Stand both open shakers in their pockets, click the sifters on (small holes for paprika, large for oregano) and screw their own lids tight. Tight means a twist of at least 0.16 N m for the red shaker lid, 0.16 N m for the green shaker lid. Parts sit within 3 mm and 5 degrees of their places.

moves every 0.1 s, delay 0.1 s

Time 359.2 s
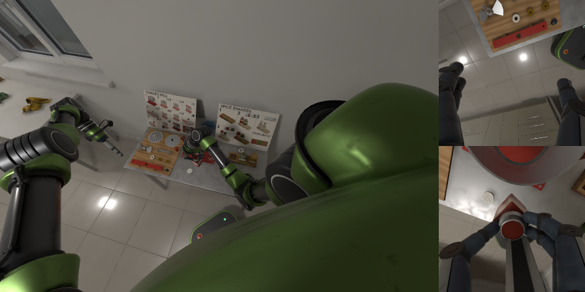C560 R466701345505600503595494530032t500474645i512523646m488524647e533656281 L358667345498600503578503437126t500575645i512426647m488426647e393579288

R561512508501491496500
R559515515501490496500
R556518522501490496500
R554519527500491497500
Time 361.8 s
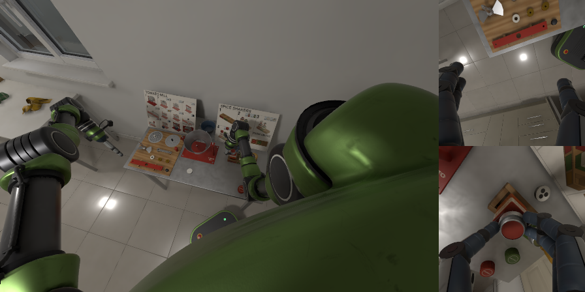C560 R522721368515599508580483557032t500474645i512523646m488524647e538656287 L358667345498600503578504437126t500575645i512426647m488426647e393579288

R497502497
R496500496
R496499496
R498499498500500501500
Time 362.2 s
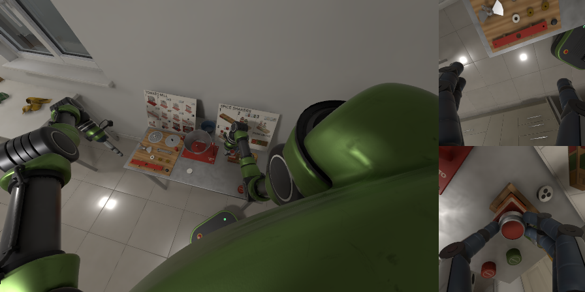C560 R521722367516598508580483557032t500474645i512523646m488524647e538656287 L358667345498600503578504437126t500575645i512426647m488426647e393579288

R500499499499500502500
R503500501498500504500
R505501502497500505500
R506502502496500506500
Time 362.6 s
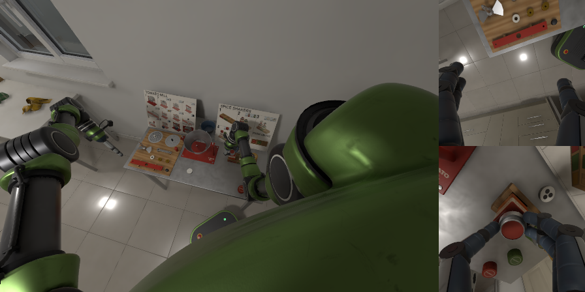C560 R521722367513599506581486557032t500474645i512523646m488524647e538656288 L358667345498600503578504437126t500575645i512426647m488426647e393579288

R505503502496500506500
R505504502497500506500
R505504501497500505500
R504504501498500504500
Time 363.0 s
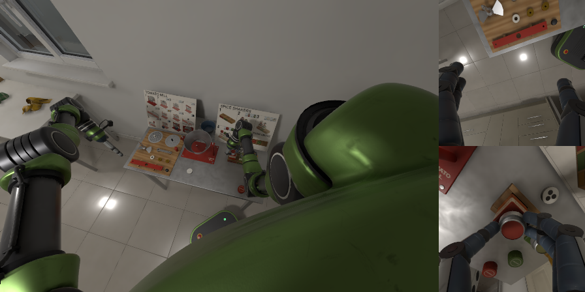C560 R522724368505600502581495558032t500474645i512523646m488524647e539655291 L358667345498600503578504437126t500575645i512426647m488426647e393579288

R504504501498500503500
R503504501
R502505500t500509498m500490497
R501505499
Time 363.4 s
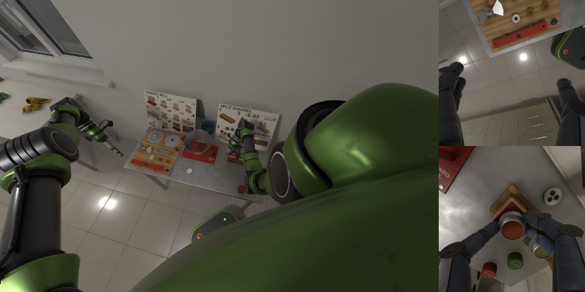C560 R524726369502600499581499558032t500474645i512523646m488524647e540654294 L358667345498600503578504437126t500575645i512426647m488426647e393579288

R501505499
R500504499
R500503499
hold
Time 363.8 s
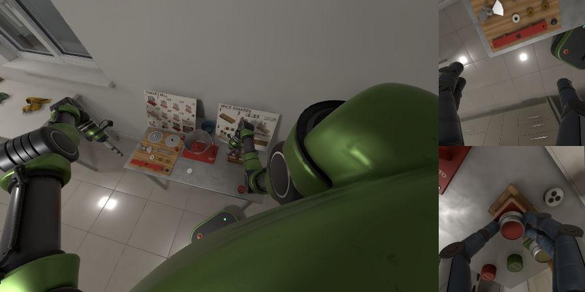C560 R524728369502600499582499558032t500474645i512523646m488524647e540654294 L358667345498600503578504437126t500575645i512426647m488426647e393579288

hold
Rt500508498i500495499m500492498
R500500499t500503499i500498499m500497499
R500499499t500499500i500501500m500501500
R500496499t500498500i500502500m500502500
R500486498t500497500i500503500m500503500
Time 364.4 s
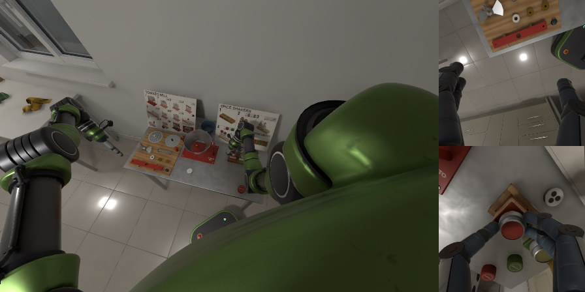C560 R524728369502600499582499558034t500473645i512524646m488525647e540654295 L358667345498600503578504437126t500575645i512426647m488426647e393580288

R499475497t500496500i500504500m500504500
R494467491t500492500i500509500m500509500
R487465484i500508500
R477473474500501500500
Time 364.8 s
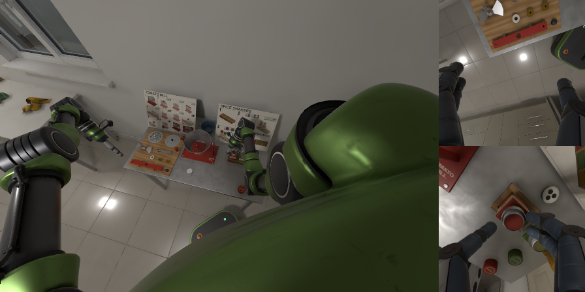C560 R523721368502600500582498558043t500468645i512529646m488530647e540655292 L358667345498600502578503437126t500575645i512426647m488426647e393579288

R468483465
R462492458500502500500
R459497455500502501500
R459499453500502501500
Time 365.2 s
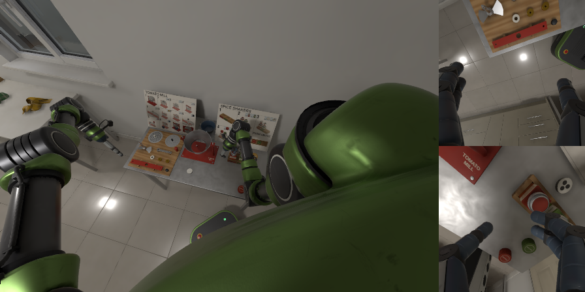C560 R513713357503600500582498557053t500464645i512534646m488535647e539657281 L358667345498600503578504437126t500575645i512426647m488426647e393579288

R458500454
R454502460500502501500
R450504468
R446508482500502502500
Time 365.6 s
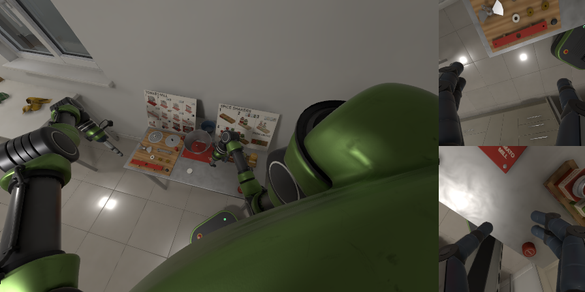C560 R497713341503600500583498555053t500464645i512534646m488535647e541657269 L358667345498600503578504437126t500575645i512426647m488426647e393580288

R443510494500502502500
R441512504
R440513508500502501500
R440513510500502501500
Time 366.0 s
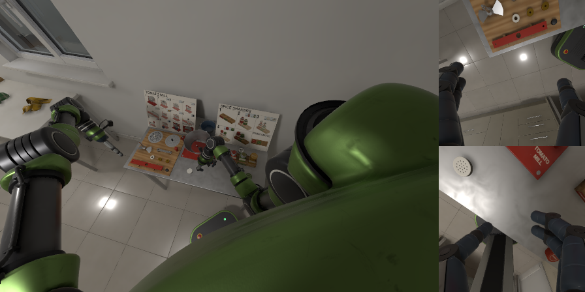C560 R477717337502600500585498553053t500464645i512534646m488535647e538657274 L358667345498600503578504437126t500575645i512426647m488426647e393580288

R441514510500502502500
R446518510500502502500
R453525509501502502500
R467535507
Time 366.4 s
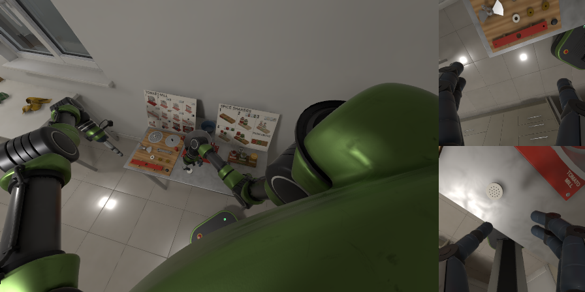C560 R454724340501600499586499551053t500464645i512534646m488535647e525654287 L358667345498600503578504437126t500575645i512426647m488426647e393579288

R480543504501501501500
R491541502
R497532501
R501518501
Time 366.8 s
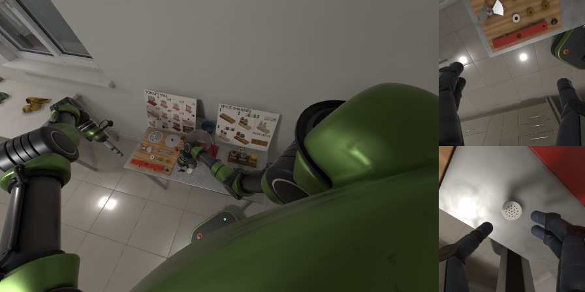C560 R446738342501600500587499550053t500464645i512534646m488535647e518652293 L358667345498600503578504437126t500575645i512426647m488426647e393579288

hold
hold
hold
hold
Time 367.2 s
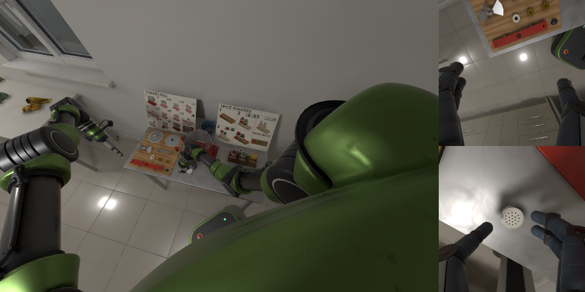C560 R446741342500600500587500550053t500464645i512534646m488535647e517651294 L358667345498600503578504437126t500575645i512426647m488426647e393579288

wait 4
R501506499t500505500i500495500m500495500
R500512499
R500515499t500505500m500495500
R500514500500501501500t500505500i500495500m500495500
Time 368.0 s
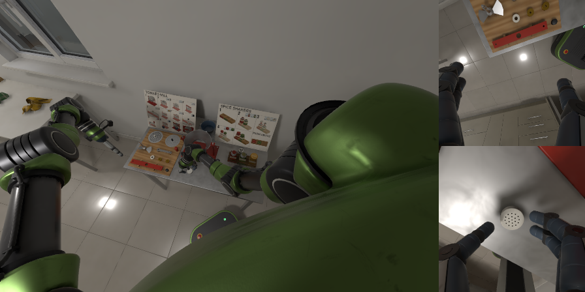C560 R446744342500600500587500550047t500467645i512531646m488532647e517651295 L358667345498600503578504437126t500575645i512426647m488426647e393579288

R501509499t500505500i500495500m500495500
R501504499t500505500i500495500m500494500
R501500499500500500500t500505500i500495500m500494500
Rt500505500i500495500m500494500
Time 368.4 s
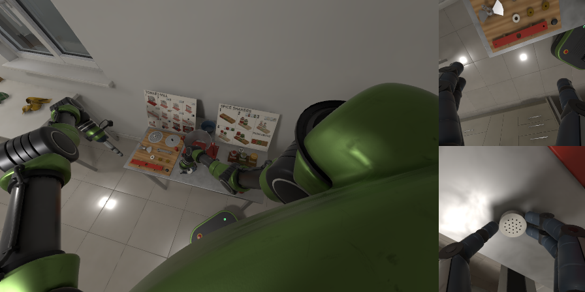C560 R446748342500600500587500549036t500473645i512526646m488526647e515650296 L358667345498600503578503437126t500575645i512426647m488426647e393579288

Rt500501500i500499500m500499500
Rt500504498i500498499m500497498
Rt500508497i500495498m500494497
Rt500510497i500493498m500492498
